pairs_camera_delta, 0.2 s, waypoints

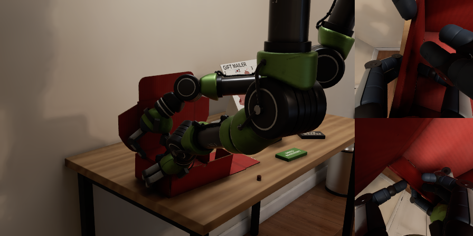R -78 121 1134, -18 95 24, 98 17 6, 26, tips 0 -21 127, 12 22 130, -12 22 131. L -74 186 1123, -64 58 51, 65 4 76, 3, tips 0 13 124, 12 -8 129, -12 -6 130. Base. Camera 501, 1 -96 -27

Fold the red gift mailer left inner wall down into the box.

R: position x=-7 y=+5 z=-2 rotation rx=+0.7 ry=-2.4 rz=+1.0 grip=-18 thumb thumb_x=+0 thumb_y=+8 thumb_z=-4 index index_x=+0 index_y=-1 index_z=+0 middle middle_x=+0 middle_y=+0 middle_z=+0 | L: position x=-2 y=+7 z=-2 rotation rx=+0.2 ry=-0.6 rz=+1.0 grip=-3 thumb thumb_x=+0 thumb_y=-7 thumb_z=-1 index index_x=+0 index_y=+7 index_z=-4 middle middle_x=+0 middle_y=+6 middle_z=-5 | base forward=+0 left=+0 turn_left=+0.0
